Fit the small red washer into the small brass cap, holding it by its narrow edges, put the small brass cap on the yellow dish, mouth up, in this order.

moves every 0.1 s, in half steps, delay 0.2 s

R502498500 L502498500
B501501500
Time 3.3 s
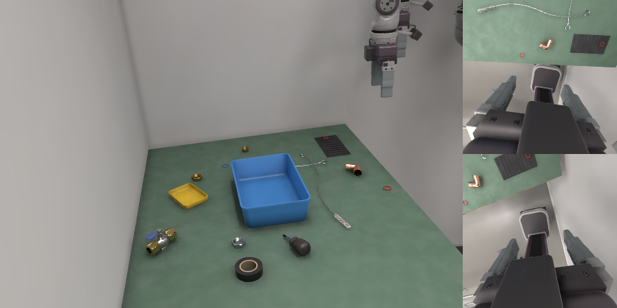C526 R623599614499600500504500600094e656481621 L593607547501600500503500600094e635494541

B505505500
B509511500
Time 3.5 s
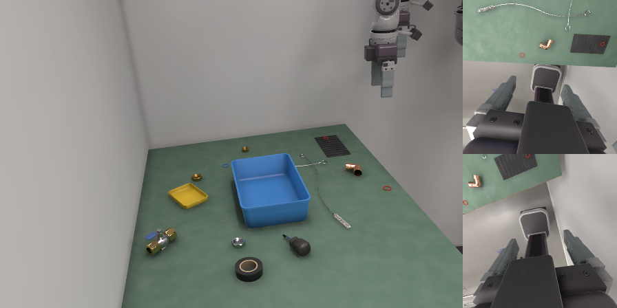C526 R623599614500600500504500600094e656481621 L593607547501600500503500600094e635494541

B514517500
B519522500
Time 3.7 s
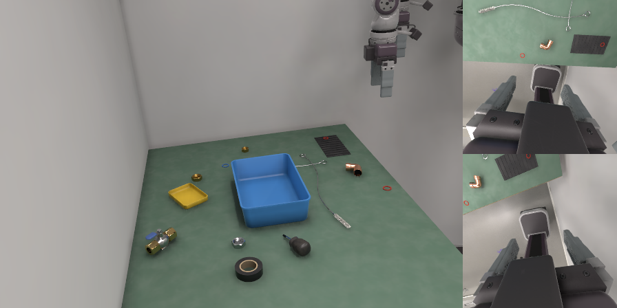C526 R622599613499600500504500600094e655481620 L593607546501600500503500600094e634494540

B523527500
B527531500
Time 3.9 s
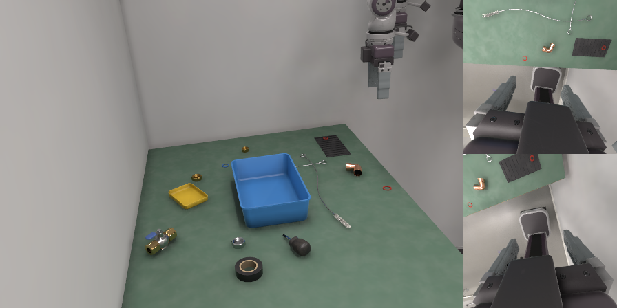C526 R618599609499600500504500600094e652481617 L589607542501600500503500600094e631494537

B531535500
B535540500
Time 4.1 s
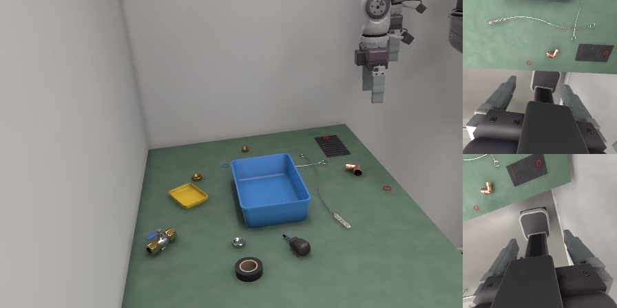C526 R611599601499600500504500600094e644481608 L582607534501600500503500600094e622494528

B538544500
B540547500
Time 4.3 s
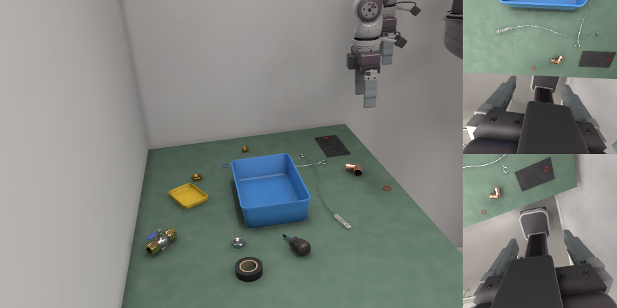C526 R603599593499600500504500600094e636481600 L574607526501600500503500600094e615494520

B543550500
B545552499
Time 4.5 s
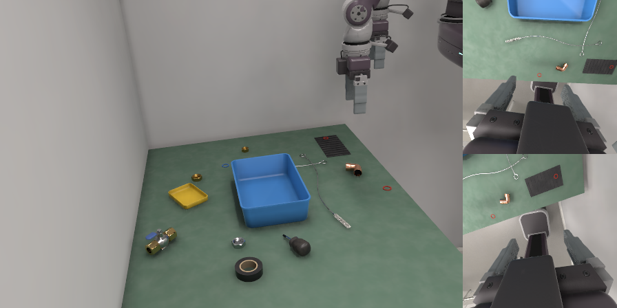C526 R597599586499600500504500600094e632481595 L567607519501600500503500600094e610494516

B546553499
B547554500
